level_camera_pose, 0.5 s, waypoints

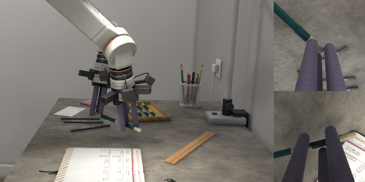R -14 343 1100, 14 97 22, 97 -9 -24, 30. L -116 335 1190, -14 96 -22, -94 -20 -28, 14. Camera 409, 1 21 98, 100 -3 0
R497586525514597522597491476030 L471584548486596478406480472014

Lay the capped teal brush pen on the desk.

R497586525513596523597492477030 L471584548486596478406480472009
